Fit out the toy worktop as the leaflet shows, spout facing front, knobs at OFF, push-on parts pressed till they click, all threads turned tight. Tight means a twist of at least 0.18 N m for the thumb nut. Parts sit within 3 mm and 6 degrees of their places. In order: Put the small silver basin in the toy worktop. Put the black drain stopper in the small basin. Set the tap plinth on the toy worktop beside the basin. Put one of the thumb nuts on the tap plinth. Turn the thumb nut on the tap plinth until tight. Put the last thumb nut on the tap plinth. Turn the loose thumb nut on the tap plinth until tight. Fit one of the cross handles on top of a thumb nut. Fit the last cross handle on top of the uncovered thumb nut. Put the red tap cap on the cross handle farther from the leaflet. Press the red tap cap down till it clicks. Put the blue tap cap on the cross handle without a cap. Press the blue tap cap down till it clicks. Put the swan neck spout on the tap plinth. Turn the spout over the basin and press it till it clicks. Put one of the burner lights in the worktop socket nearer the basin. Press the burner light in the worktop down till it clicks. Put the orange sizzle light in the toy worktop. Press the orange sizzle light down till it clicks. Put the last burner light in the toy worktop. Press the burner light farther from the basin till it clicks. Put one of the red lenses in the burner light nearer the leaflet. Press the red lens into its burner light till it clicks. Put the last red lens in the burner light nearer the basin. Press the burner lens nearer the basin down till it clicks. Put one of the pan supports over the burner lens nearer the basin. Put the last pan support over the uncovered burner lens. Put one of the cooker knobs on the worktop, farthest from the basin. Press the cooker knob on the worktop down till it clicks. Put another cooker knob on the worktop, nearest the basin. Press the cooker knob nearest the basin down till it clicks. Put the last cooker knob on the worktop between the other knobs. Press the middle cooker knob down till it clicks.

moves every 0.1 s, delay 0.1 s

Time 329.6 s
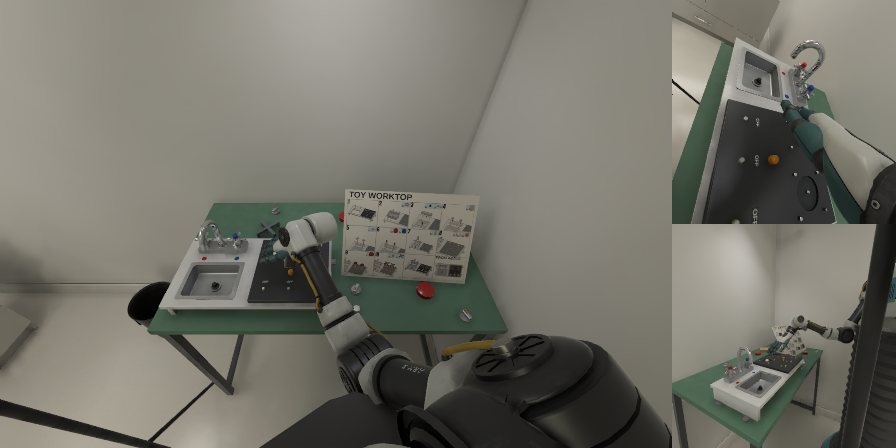C544 R464660367500600500411500546020t560600577i526627611m505641613r482642600l458619589e514627286 E470544

Rt487474522i495413461m501398471r507403499l513435509
Rt477471521i497447445m501424444r507408457l518421476
Rt478481512m501470449r501447442l514443456
Rt487490505i500500486r500488459
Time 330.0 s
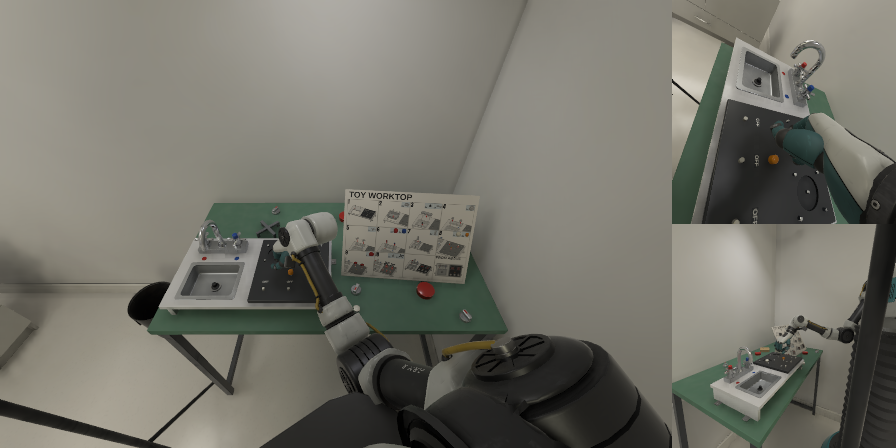C544 R464660367500600500411500546000t540570602i521542568m505539573r489537575l475538574e514627286 E470544

Rt496496501i500500496m500500493r502500487l503499484
Rt499497499m500501495r500501494l501500494
R502501501t499497500m500501496l501501495
R507505504t499498499
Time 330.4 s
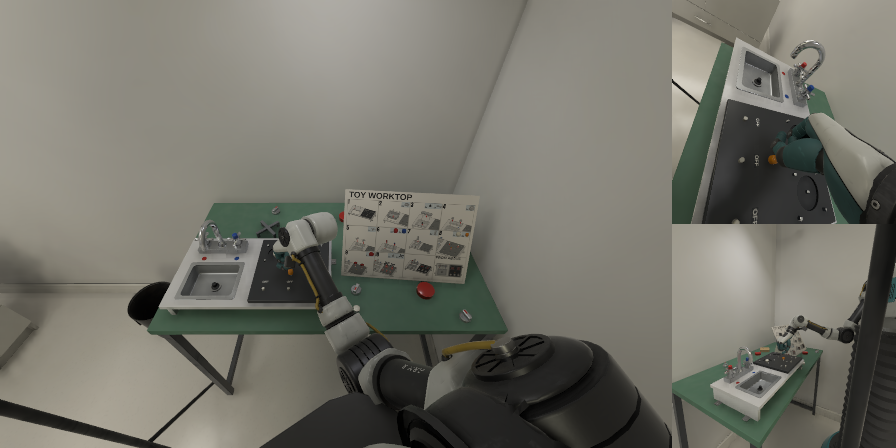C544 R465660367500600500411500546000t535566602i521542564m505540565r490538559l478536557e514627286 E470544

R510510507m500500499r500500499
R510512507
R507512505
R503510502501500500500
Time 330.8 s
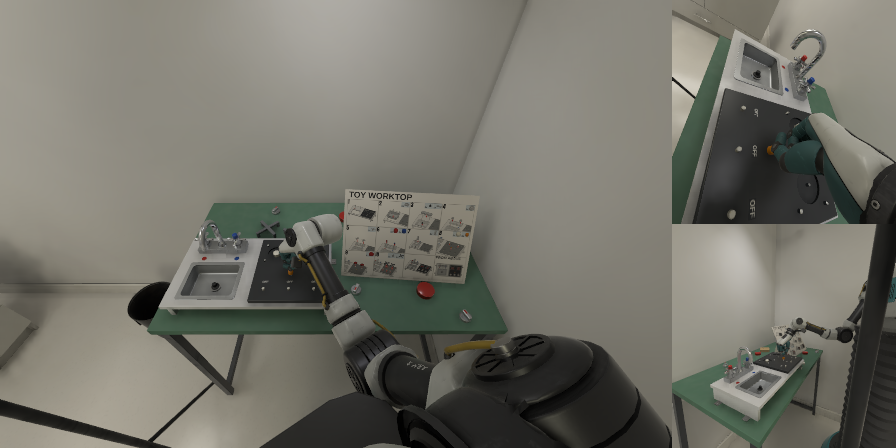C544 R468665370500600500411500546000t535565602i521542564m505540564r490538559l478537555e518627288 E470544

R501508499
R499507498
R499505498
R500504499
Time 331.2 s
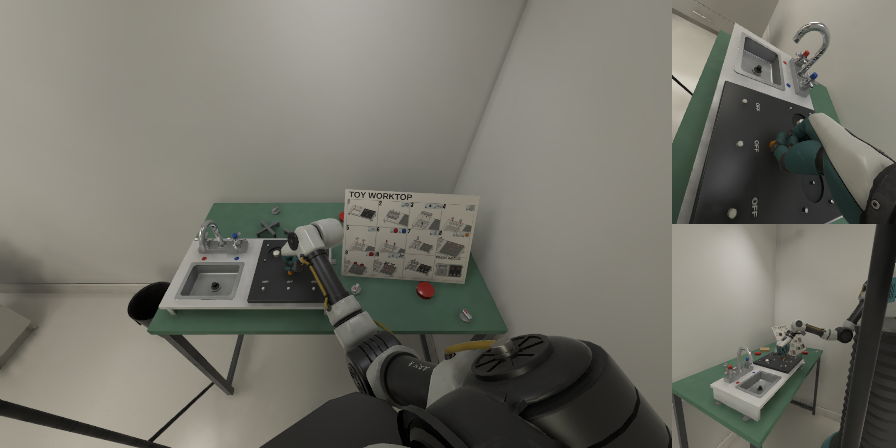C544 R468668370500600500411500546000t535565602i521542564m505540564r490538559l478537555e518627287 E470544

R500502499
R500502499
R500503498
R500503498t499499502
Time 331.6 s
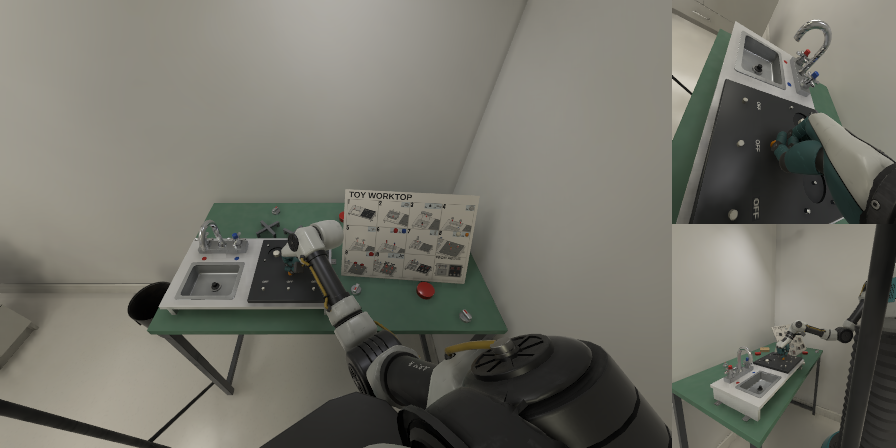C544 R468669371500600500411500546000t535566600i521542564m505540564r490538559l478537555e518627288 E470544

R501504498
R501504498
R501505498t499498504
R501506498
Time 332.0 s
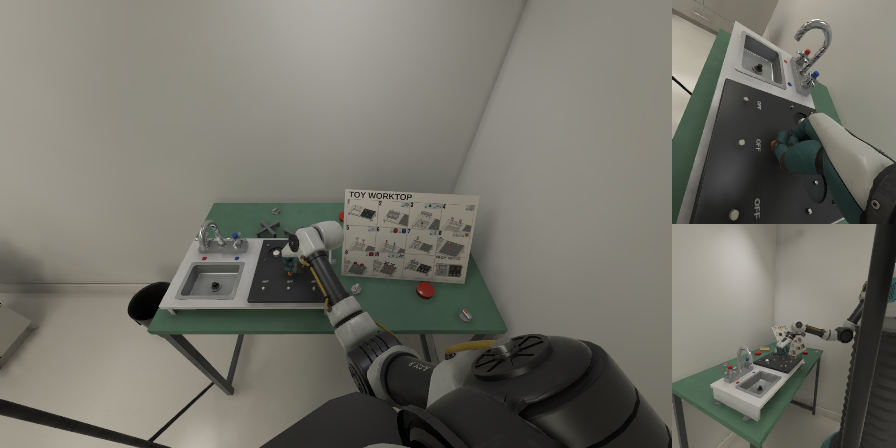C544 R468669371499600501411499546000t535567600i521542564m505540564r490538559l478537554e518628288 E470544

R501507498t499497504
R502507498t499496505
R502508498
R501508499t498496505
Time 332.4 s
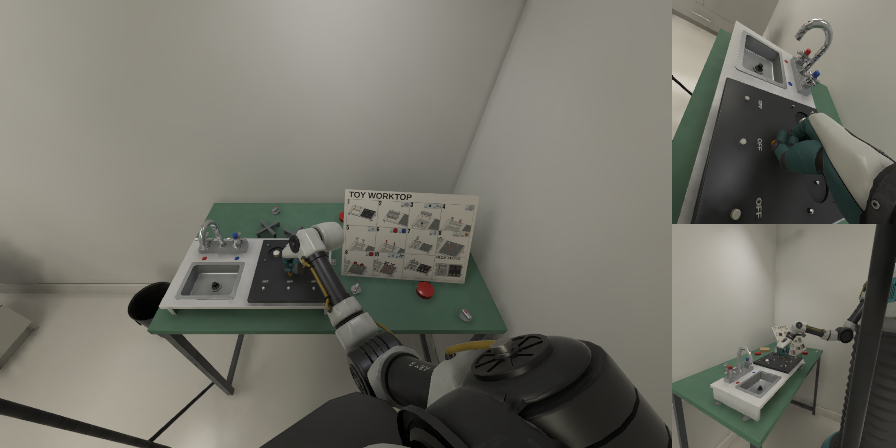C544 R469670371499600500411499546000t535567600i521542564m505540564r490538559l478537554e519628288 E470544

R501507499t498495506
hold
Rt497495506
Rt497494506
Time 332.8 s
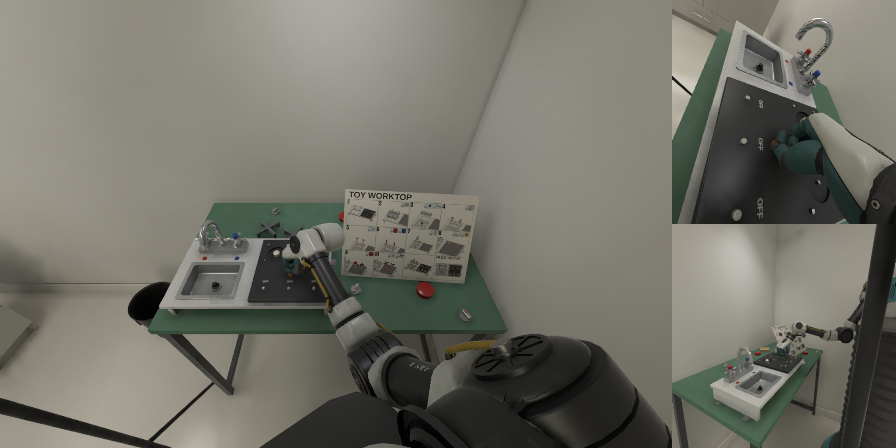C544 R468671371499600501411499546000t535567600i521542564m505540564r490538559l478537554e519628288 E470544

Rt497494507
R502505499
R501502500t497493507
R500497500t496493507
R500491500t496493507
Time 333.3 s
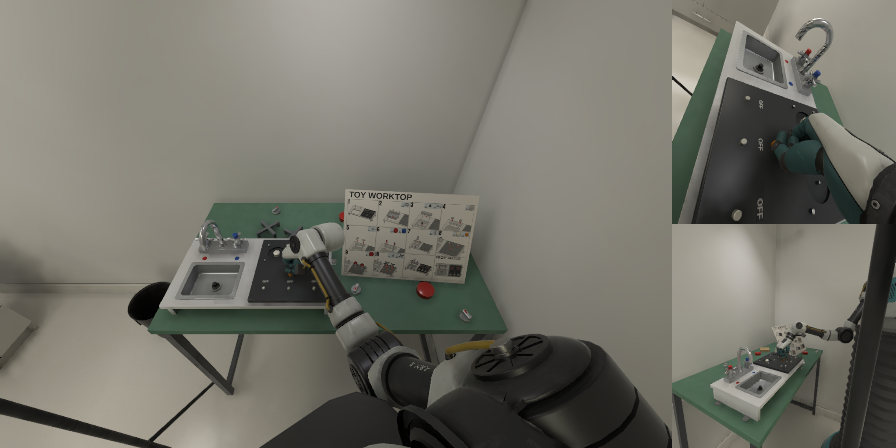C544 R468670371499600500411499546000t534565602i521542564m505540564r490538559l478537554e519628288 E470544

R500485499t497494506
R500475499
R499468499t501502498
R499475498t503505495
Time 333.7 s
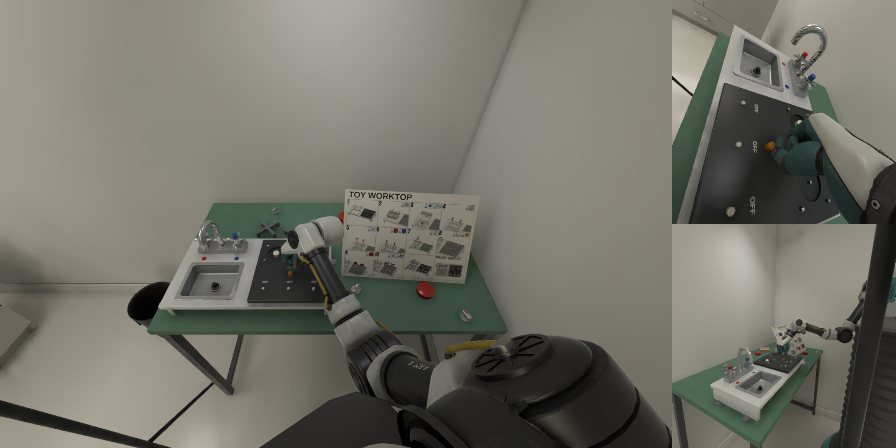C544 R469662370500600500411500546000t532560607i521542564m505540564r490538559l478537554e518627288 E470544

R499488498t503505495
hold
Rt500502498
hold
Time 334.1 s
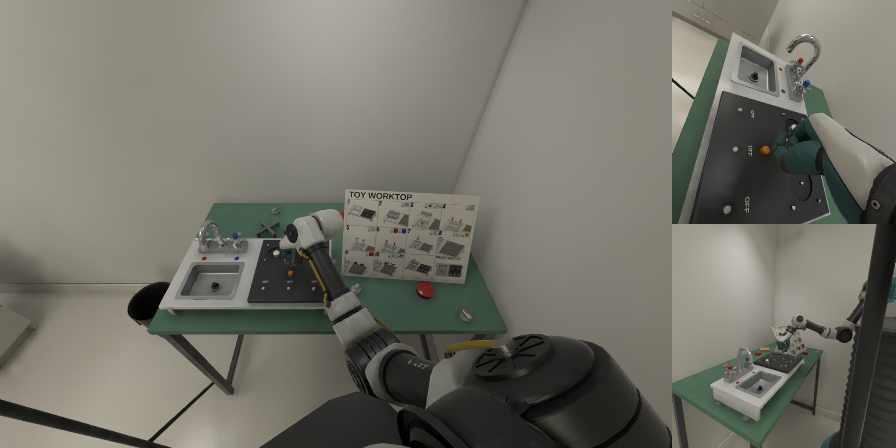C544 R469660370500600500411500546000t534564603i521542564m505540564r490538559l478537554e518627288 E470544

Rt500500501i499498504
Rt499488511i499495526m500499512r500500501
Rt497459522i501512552m500510540r500500502l500501501
Rt486439520i504551557m500541557r500501505
Rt482440510i505563538m501564547l500501504
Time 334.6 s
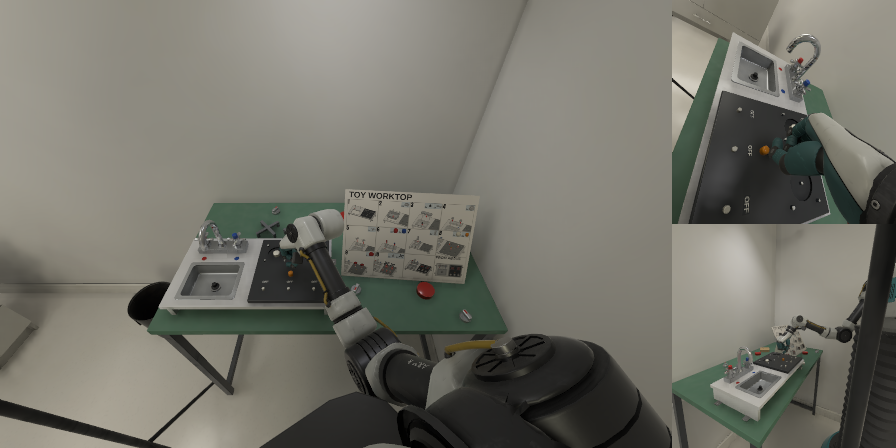C544 R469660370500600500411500546000t534541620i520541603m504541590r490537560l478538555e518627288 E470544

Rt486459499i502551509m501551523
Rt491479496i500524497m500532503l501500502
Rt496492498i499509497m500513499r500501501l501501501
Rm500507499r500501501l501501501
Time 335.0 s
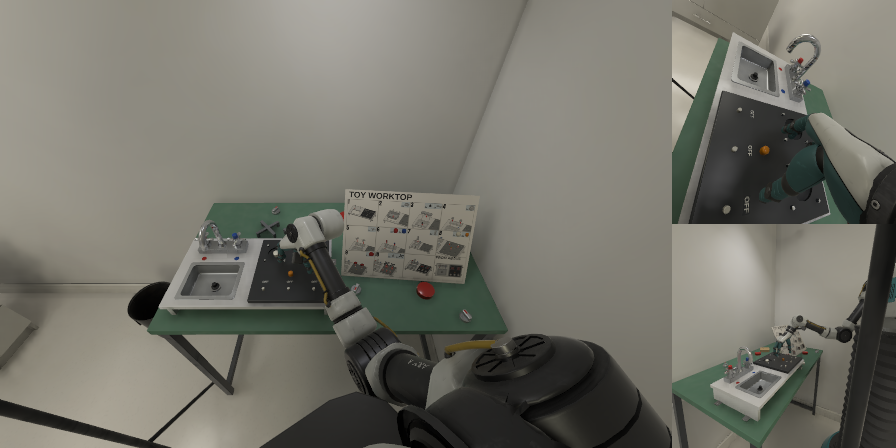C544 R468660370500600500411500546096t516489623i524601626m506602626r490539564l478538558e518627288 E470544

Rr500501501
Rt500503501i500498500m500496500r500501502
R508498495t500511501i500490500m500488500
R520498490t500511501m500488500
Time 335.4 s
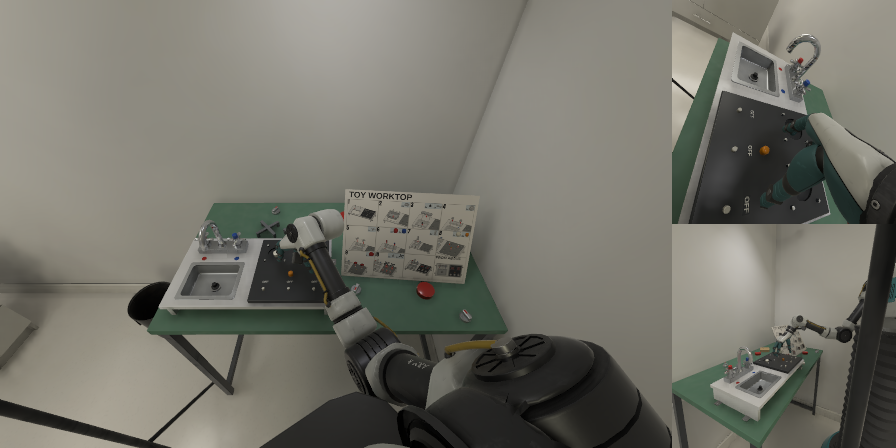C544 R469660370500600500411500546094t515491624i523598627m506602625r490540566l479539559e518627288 E470544

R534499483t500513500m500488500
R544499478t500511500i501493499m500488500
R549498476t500513500i501489500m500488500
R550498476t500514500i500488500m500488500
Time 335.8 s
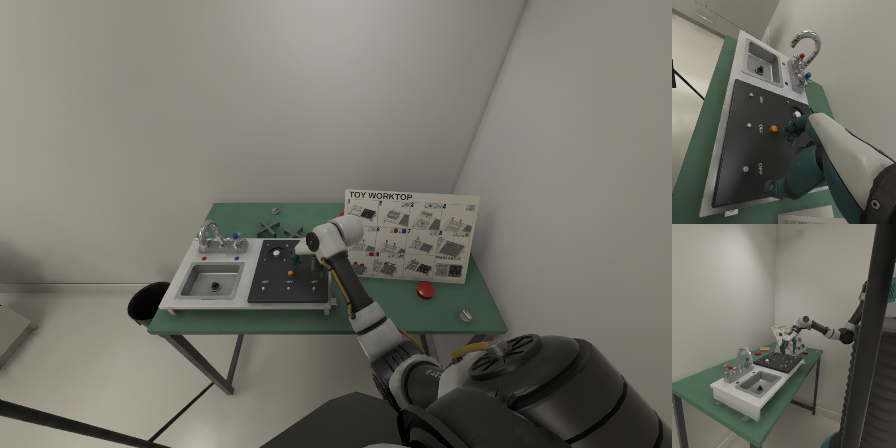C544 R485660363500600501411500546064t515507624i524587626m506585625r490540566l479539559e535632282 E470544

R549499477t500506500i500493500m500494500
R548500477t500504500i500499500r500500499l500500499
R548504477t500499500i500498500m500498500r500501500l500500501
R545510478t500503500i500496500m500496500r500500501
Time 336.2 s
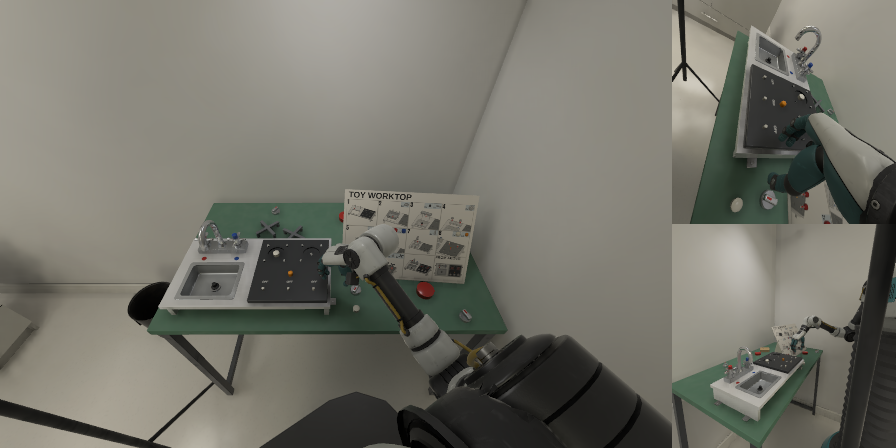C544 R504660354500600501411500546050t515515624i524580626m506579625r490540566l479539559e562629276 E470544

R537523482t500501500i500498500m500498500r500500501l500500501
R526536487t500504500i500498500m500498500r500500498l500500498
R513539493t500501500r500500499l500500499
R503532497t500504500i500497500m500497500r500500498l501500499
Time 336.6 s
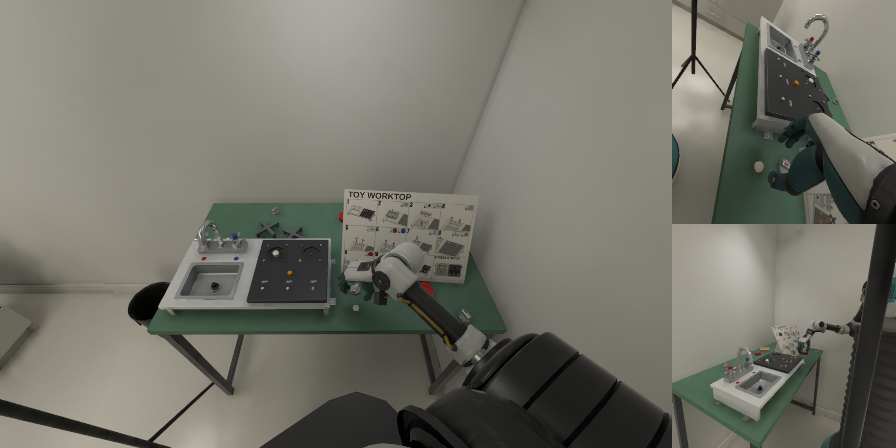C544 R515672349500600500411500546045t515517624i524577626m506576625r490540565l478539559e576624270 E470544

R499517500t500501500i500499500m501500500r500500501l501500501
R499507501
Rm500501500l500500501
hold
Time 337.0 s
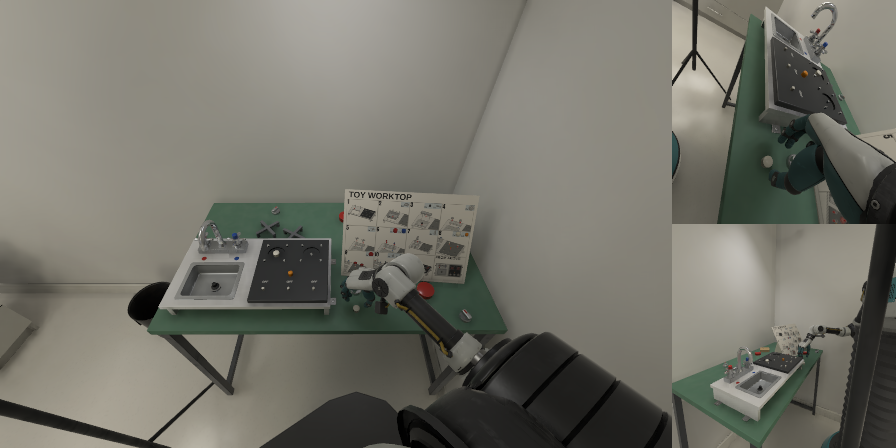C544 R515677349500600500411500546043t515518624i524576626m507576625r490540566l479539560e574625269 E470544

hold
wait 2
R498498500
hold
hold
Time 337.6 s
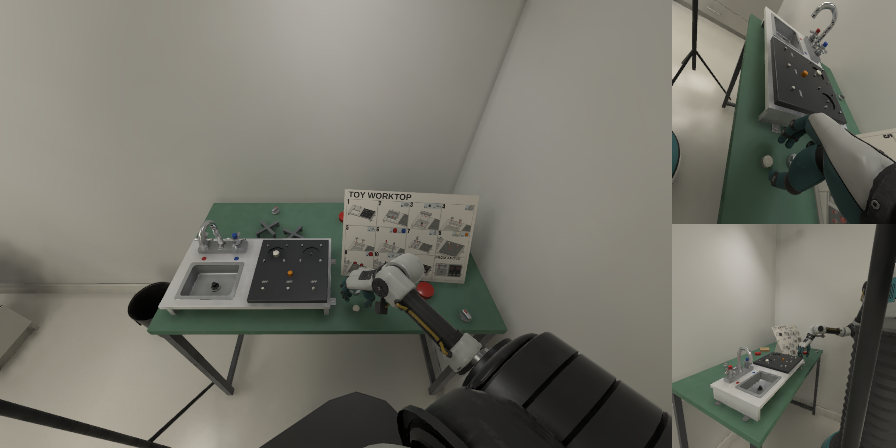C544 R515677349500600500411500546043t515518624i524576626m506576625r490540566l479539560e574625269 E470544

R499499500
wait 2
R499511500t500505500i500494500m500495500
R499523500
R499527500t500501500i500499500m500499500
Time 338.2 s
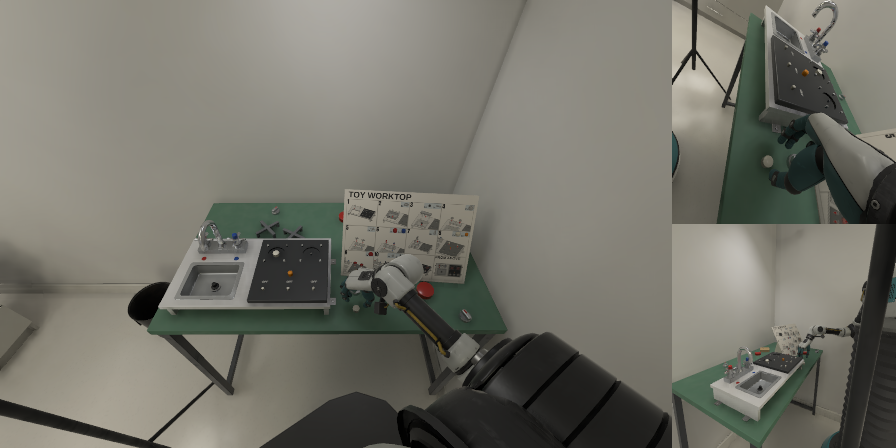C544 R515681349500600500411500546036t515521625i524572626m506572625r490540566l479539560e571627268 E470544

R498522500t500505499i500498499m500498499r500500498l500500498
R498514500500500500500t499500500i500499500m500499500r499500500l501500500
R499508500t500504499i500496499m500497499r500500499l500500499
Ri500497500m500498500r500500498l500500498
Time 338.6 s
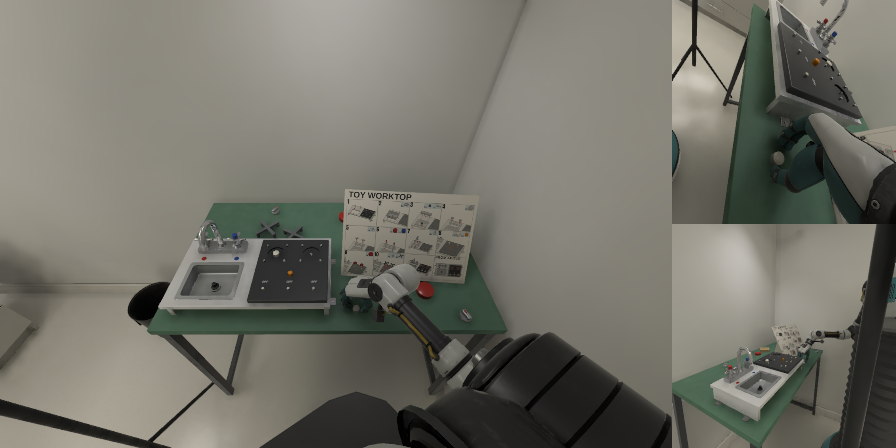C544 R515688349500600500411500546032t515524624i524570625m506571625r490540565l479539559e568629268 E470544

R500500499t500499500i500501500m500500501r500500501l500500501
R499499499t500498501i500502501m500501501
hold
hold
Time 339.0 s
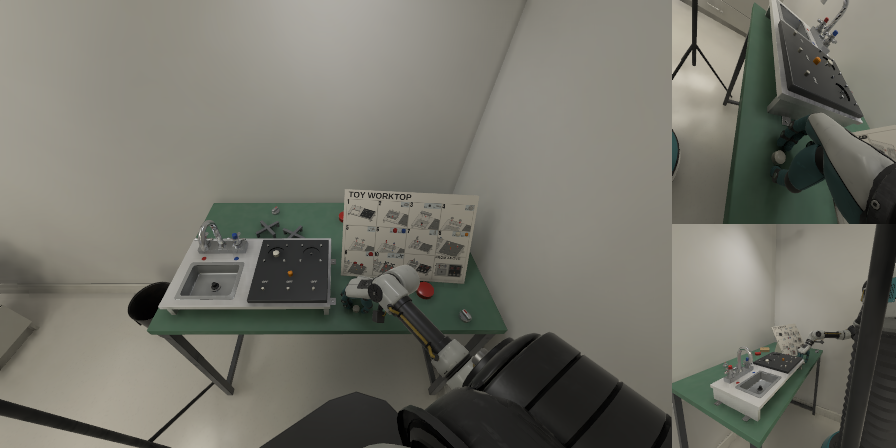C544 R515688349500600500411500546033t515523625i524571626m506571626r490540566l479539560e568629267 E470544

Rt500506500i500494500m500494500
hold
Rt500506500i500493500m500494500
Rt500505500i500493500m500494500
Rt500504500i500494500m500494500
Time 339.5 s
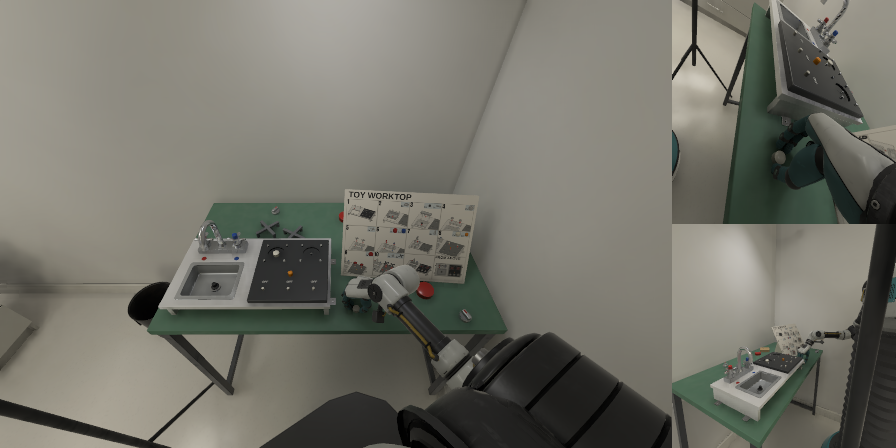C544 R515688349500600500411500546021t515529625i524564626m506564626r490540566l479539560e568629267 E470544

Rt500504500i500493500m500494500
Rt500501499i500497499m500499499
Rt500506498i499496498m500498498r500500499l500500499
Rt501511497i499496498m500496498r500500497l500500497
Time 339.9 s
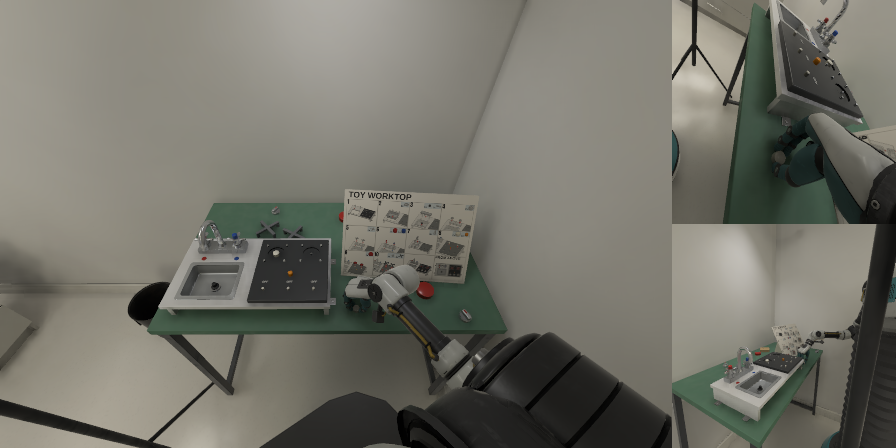C544 R515688349500600500411500546016t515529625i524559626m506560626r490540566l479539560e568629268 E470544

Rt501514496i499494498m500495498l501500497
R499497500r500500497
R499493500m500495498r500500497l501501497
R498480501500502500500
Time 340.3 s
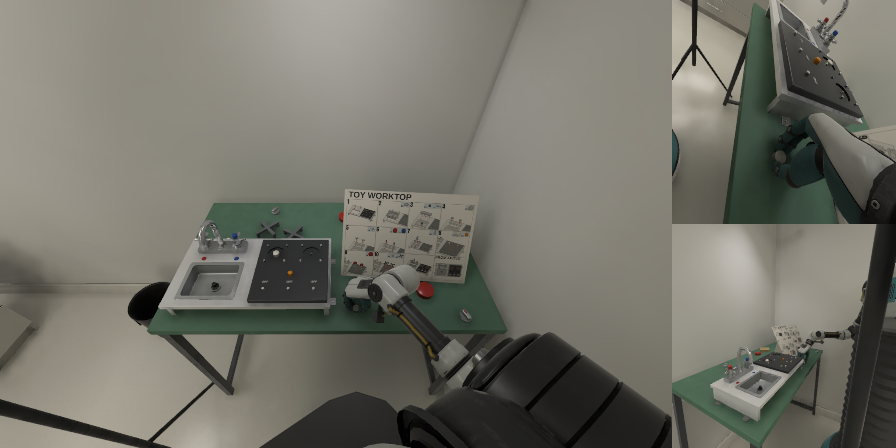C544 R515688349500600500411500546014t515532624i525560626m506560625r490540563l479539557e568628268 E470544

R497462502500506500500i498493498r500500497
R490450509500510500500r500501497l500500498
R480452519500512500500
R471461530500512500500t502511497r500501497l500501498
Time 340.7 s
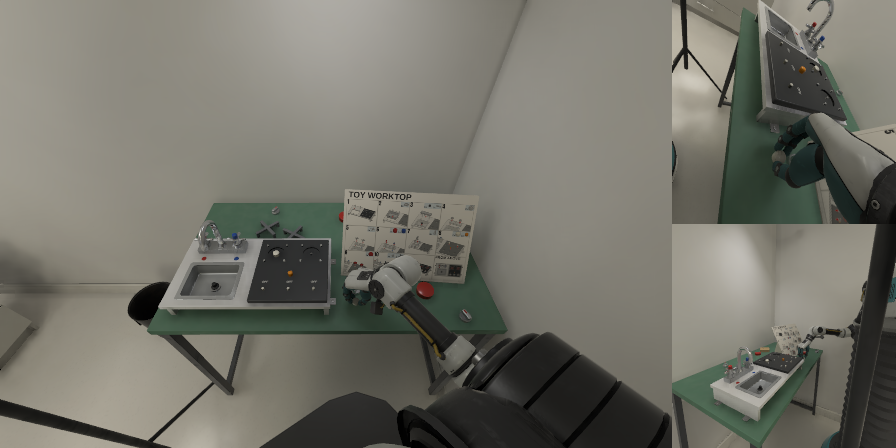C544 R513674352500600500416500554014t515532624i524560626m506560625r490540559l479540554e568628270 E470544

R465472536500512499500
R462478540500512499500
R460481541500513500500r500501499l500501498
R461481541500513500500
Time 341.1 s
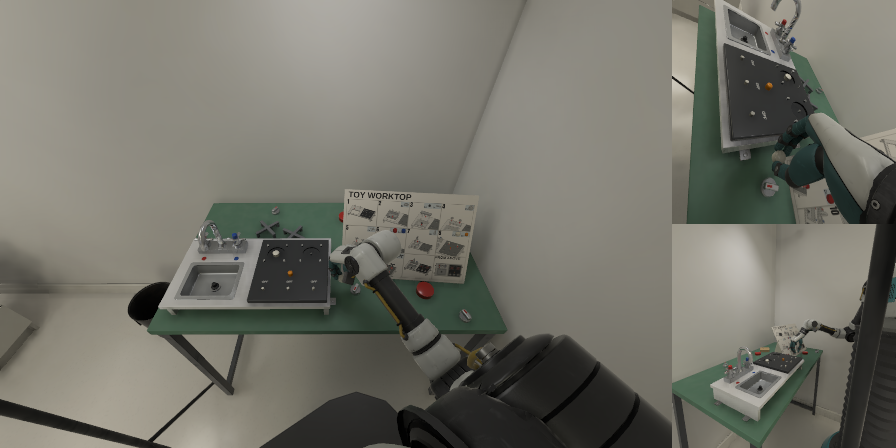C544 R500663366500600500426500567014t516531624i524560626m506560625r490541557l478541552e546631281 E470544

R461481541500513500500
R461485541501513500500t501512497r500501499
R462493540501512500500
R469504532501511499500
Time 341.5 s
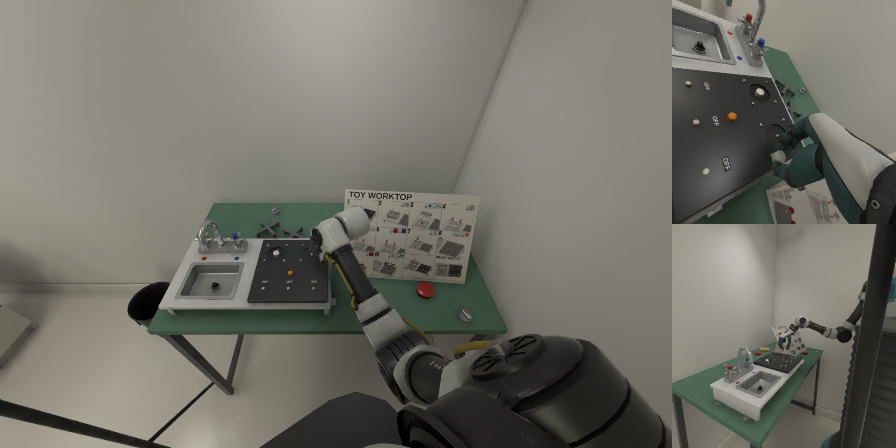C544 R485658382500600499439500579014t516531624i524560626m506560625r490542556l478542551e524626292 E470544

R482514518501508499500
R493517505
R500511499501502500500
hold
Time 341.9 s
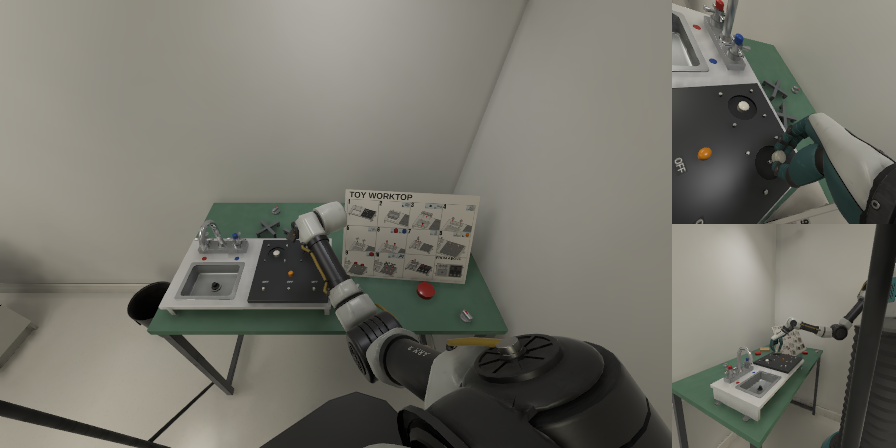C544 R479663389501600500446501584014t516532624i524560626m506560625r490543556l478542551e519624294 E470544

hold
hold
hold
hold
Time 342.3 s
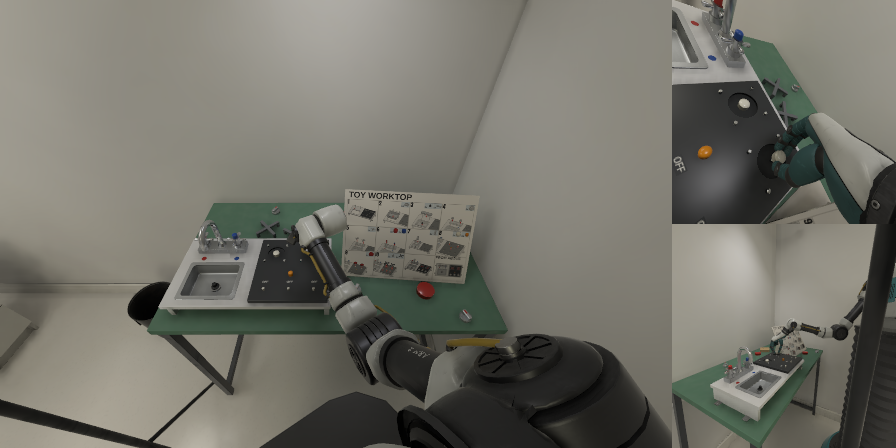C544 R479663389501600500447500585014t516532624i524560626m506560625r490543556l478542551e518624294 E470544

hold
R500497498
hold
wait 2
R500504498500500501500t500509497i499494498m500496498
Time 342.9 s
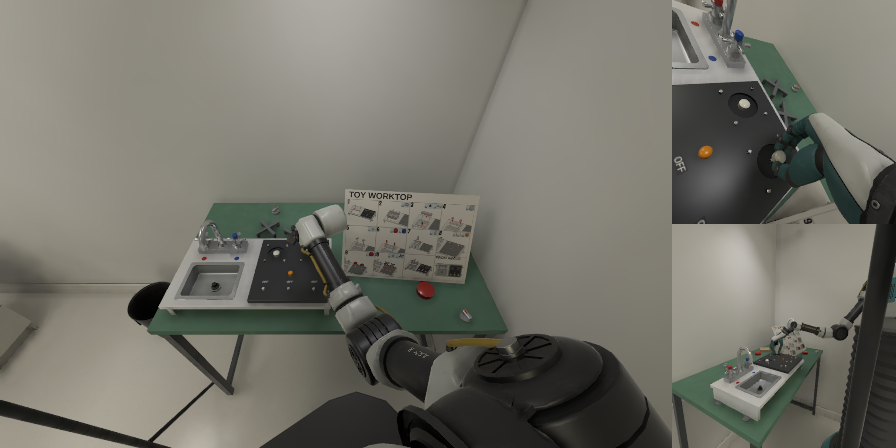C544 R479663389500600500447500585014t516532624i524560626m506560625r490543556l478542551e518624294 E470544

R501508498t500508498i499495498m500497499
R501509498t500507498l500500501
R500505499t500506498r499500501
Ri499496499m500498499l501499502
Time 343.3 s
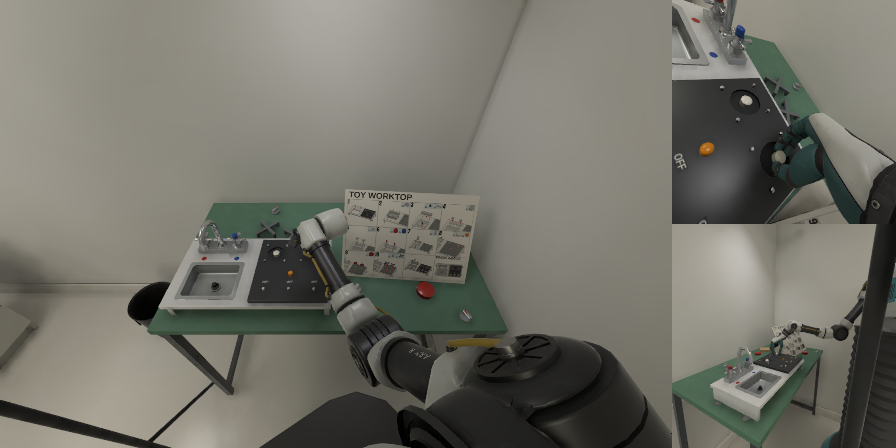C544 R479666388499600500447500585015t515531624i524560625m507560625r490543556l478542551e519624294 E470544

Rt500506499r500499502
Ri499497499l501499502
Rt501505499r500500502
hold
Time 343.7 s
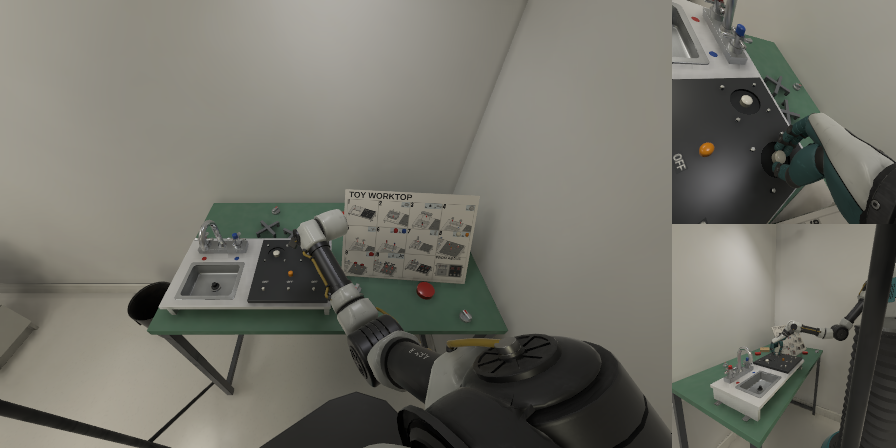C544 R479667388500600500447500585015t515531625i524560626m507561625r490542558l479541553e519624294 E470544

Rr500500501l500500501
hold
hold
R500498499r500500501
hold
